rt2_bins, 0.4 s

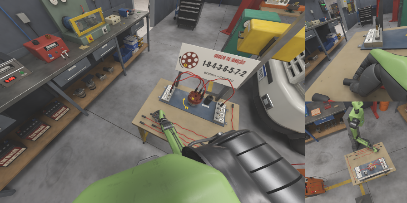R 489 -155 15, 50 50 -71, 71 -70 0, 2, tips 15 33 124, 16 57 125, 6 44 69, -10 40 61. Base. Head -18 56. Camera 117 -22 799, 53 -17 -83, -31 -95 0

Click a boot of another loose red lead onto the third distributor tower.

0 129 127 138 127 122 129 255 127 120 131 126 136 131 128 128 124 128 129 125 128 128 128 128 128
